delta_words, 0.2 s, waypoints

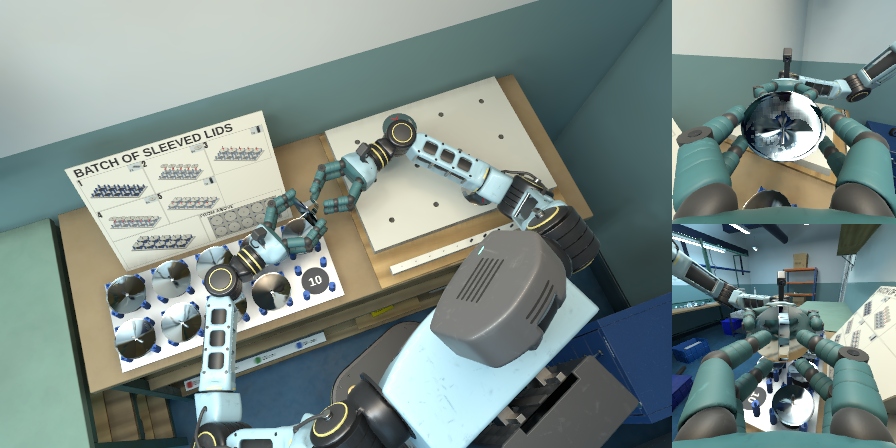R -28 1027 450, -76 0 -65, -65 1 76, 25, tips 18 -21 131, 19 21 131, -19 21 131, -19 -21 131. L -62 1027 417, 73 0 69, 69 -4 -72, 75, tips 19 45 131, 19 -47 131, -19 -47 131, -19 46 131. Base. Camera 2057, 0 93 36, 100 0 0

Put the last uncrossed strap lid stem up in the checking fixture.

R right 59 down 5 away 34 tipaway 10 cw 3 tipright 17 open 1t500500500i500500500m500500500r500500500 L right 1 down 20 near 25 tipnear 10 cw 5 tipleft 18 close 15t500491500i500513500m500515500r500485500 B500500500
